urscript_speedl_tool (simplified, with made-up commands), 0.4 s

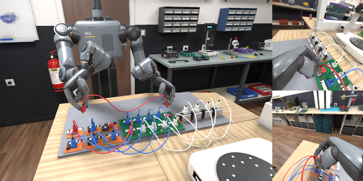R -192 269 476, 40 76 -52, -90 21 -38, 0, tips 12 36 123, 24 57 124, 6 45 63, -14 43 56. L 150 363 673, -9 72 -69, -97 -22 -10, 0, tips 14 -35 124, 24 -58 125, 6 -45 63, -14 -43 56. Base. Camera 444, 0 41 91, 100 1 0

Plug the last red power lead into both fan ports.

right: speedl(in_tool([0.033, 0.000, 0.018, -0.04, 0.14, 0.18]), a=5)
right: rq_move(255)
right: set_thumb([-0.002, -0.010, 0.003])
right: set_index([0.000, 0.011, 0.005])
right: set_middle([0.000, 0.000, 0.000])
right: set_ring([0.000, 0.000, 0.000])
left: speedl(in_tool([-0.017, -0.004, 0.037, 0.01, 0.03, -0.02]), a=5)
left: rq_move(255)
left: set_thumb([0.000, 0.000, 0.000])
left: set_index([0.000, 0.000, 0.000])
left: set_middle([0.000, 0.000, 0.000])
left: set_ring([0.000, 0.000, 0.000])
set_base([0.000, 0.000, 0.000])
